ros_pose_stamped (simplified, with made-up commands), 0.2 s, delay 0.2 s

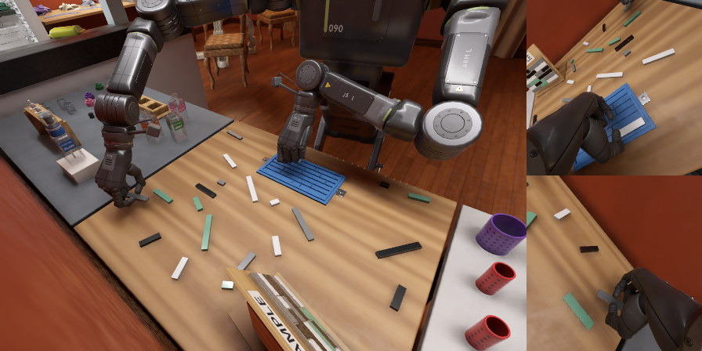R 565 -393 23, -13 -1 -99, 99 11 -13, 3, tips 18 33 106, 19 58 108, 7 45 64, -10 42 58, -22 41 52. L 266 -83 29, -20 2 -98, -96 18 20, 10, tips 18 -29 107, 18 -64 108, 6 -44 74, -10 -40 66, -22 -39 59. Base. Camera 809 127 490, -64 -37 -67, -45 89 -6
right_pose: {position: {x: 0.5647, y: -0.3928, z: 0.0228}, orientation: {x: -0.666, y: -0.743, z: 0.048, w: 0.045}}
right_gripper: {position: 0.0029}
right_thumb: {thumb_x: 0.0176, thumb_y: 0.0335, thumb_z: 0.1063}
right_index: {index_x: 0.0188, index_y: 0.0581, index_z: 0.1081}
right_middle: {middle_x: 0.0065, middle_y: 0.0446, middle_z: 0.0644}
right_ring: {ring_x: -0.0096, ring_y: 0.0415, ring_z: 0.0578}
right_little: {little_x: -0.0218, little_y: 0.0413, little_z: 0.0521}
left_pose: {position: {x: 0.2659, y: -0.0830, z: 0.0292}, orientation: {x: 0.638, y: -0.763, z: -0.072, w: 0.070}}
left_gripper: {position: 0.0095}
left_thumb: {thumb_x: 0.0176, thumb_y: -0.0295, thumb_z: 0.1065}
left_index: {index_x: 0.0176, index_y: -0.0642, index_z: 0.1077}
left_middle: {middle_x: 0.0065, middle_y: -0.0438, middle_z: 0.0742}
left_ring: {ring_x: -0.0102, ring_y: -0.0400, ring_z: 0.0659}
left_little: {little_x: -0.0218, little_y: -0.0393, little_z: 0.0592}
base: {forward: 0.0000, left: 0.0000, turn_left: 0.000}

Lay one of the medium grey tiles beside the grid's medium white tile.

right_pose: {position: {x: 0.4636, y: -0.3561, z: 0.0353}, orientation: {x: -0.690, y: -0.720, z: 0.053, w: 0.050}}
right_gripper: {position: 0.0003}
right_thumb: {thumb_x: 0.0172, thumb_y: 0.0364, thumb_z: 0.1042}
right_index: {index_x: 0.0194, index_y: 0.0537, index_z: 0.1058}
right_middle: {middle_x: 0.0065, middle_y: 0.0448, middle_z: 0.0640}
right_ring: {ring_x: -0.0098, ring_y: 0.0410, ring_z: 0.0580}
right_little: {little_x: -0.0215, little_y: 0.0414, little_z: 0.0516}
left_pose: {position: {x: 0.3450, y: -0.0472, z: 0.0340}, orientation: {x: 0.591, y: -0.803, z: -0.056, w: 0.060}}
left_gripper: {position: 0.0092}
left_thumb: {thumb_x: 0.0176, thumb_y: -0.0302, thumb_z: 0.1066}
left_index: {index_x: 0.0172, index_y: -0.0642, index_z: 0.1076}
left_middle: {middle_x: 0.0064, middle_y: -0.0438, middle_z: 0.0743}
left_ring: {ring_x: -0.0103, ring_y: -0.0400, ring_z: 0.0656}
left_little: {little_x: -0.0215, little_y: -0.0393, little_z: 0.0592}
base: {forward: -0.0001, left: -0.0001, turn_left: 0.000}
